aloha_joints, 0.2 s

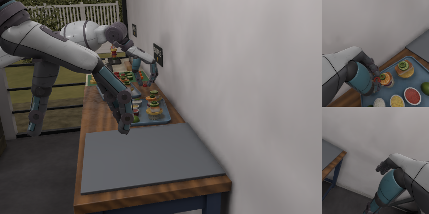R joints 115 73 -46 128 81 -98 50, 582 -329 311, 1 0 -100, 100 0 1, 119, tips 21 -14 152, 30 130 154, 6 130 155. L joints 141 83 -103 100 82 -61 20, 719 563 145, -1 0 -100, -100 0 1, 15, tips 22 -38 153, 34 -74 155, 9 -74 154. Torso joints 372. Camera 679 -805 496, 7 94 -33, 100 -9 -3
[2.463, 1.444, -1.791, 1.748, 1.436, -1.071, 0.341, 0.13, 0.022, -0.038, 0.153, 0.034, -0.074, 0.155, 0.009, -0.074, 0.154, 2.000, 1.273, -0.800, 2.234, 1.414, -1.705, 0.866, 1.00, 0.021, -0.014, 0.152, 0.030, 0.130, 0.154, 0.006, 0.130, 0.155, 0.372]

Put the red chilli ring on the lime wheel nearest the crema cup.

[2.465, 1.413, -1.814, 1.612, 1.490, -1.032, 0.225, 0.01, 0.022, -0.041, 0.153, 0.033, -0.071, 0.154, 0.009, -0.073, 0.154, 2.003, 1.271, -0.799, 2.233, 1.415, -1.708, 0.866, 1.00, 0.021, -0.014, 0.152, 0.030, 0.130, 0.154, 0.006, 0.130, 0.155, 0.371]
